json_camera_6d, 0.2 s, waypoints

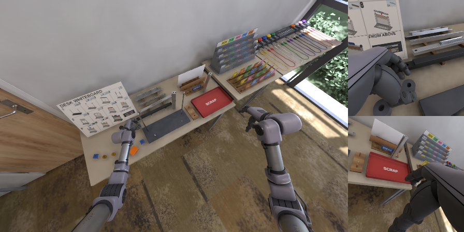R 400 25 659, 0 45 89, 0 -89 45, 96, tips 15 -12 123, 26 105 124, 5 106 125, -16 106 122, -40 102 103. L -288 71 928, 47 15 87, 49 77 -40, 37, tips 15 -21 124, 23 -72 125, 5 -72 125, -11 -40 66, -27 -38 59. Base. Head 0 63. Camera 891, 0 -45 -89
{"right": {"position": [0.400, 0.025, 0.659], "rotation": [-1.000, 0.001, 0.001, 0.000, -0.891, 0.454], "gripper": 0.096, "thumb": [0.015, -0.012, 0.123], "index": [0.026, 0.105, 0.124], "middle": [0.005, 0.106, 0.125], "ring": [-0.016, 0.106, 0.122], "little": [-0.040, 0.102, 0.103]}, "left": {"position": [-0.288, 0.071, 0.928], "rotation": [0.730, -0.618, -0.293, 0.494, 0.773, -0.399], "gripper": 0.037, "thumb": [0.015, -0.021, 0.124], "index": [0.023, -0.072, 0.125], "middle": [0.005, -0.072, 0.125], "ring": [-0.011, -0.040, 0.066], "little": [-0.027, -0.038, 0.059]}, "base": [0.000, 0.000, 0.000], "head": [0.000, 1.100]}

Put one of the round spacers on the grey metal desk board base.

{"right": {"position": [0.400, 0.025, 0.659], "rotation": [-1.000, 0.000, 0.000, 0.000, -0.891, 0.454], "gripper": 0.096, "thumb": [0.015, -0.012, 0.123], "index": [0.026, 0.105, 0.124], "middle": [0.005, 0.106, 0.125], "ring": [-0.016, 0.106, 0.122], "little": [-0.040, 0.102, 0.103]}, "left": {"position": [-0.289, 0.075, 0.934], "rotation": [0.731, -0.618, -0.291, 0.495, 0.773, -0.398], "gripper": 0.037, "thumb": [0.015, -0.020, 0.124], "index": [0.023, -0.072, 0.125], "middle": [0.005, -0.073, 0.125], "ring": [-0.011, -0.040, 0.066], "little": [-0.027, -0.038, 0.059]}, "base": [0.000, 0.000, 0.000], "head": [-0.001, 1.100]}
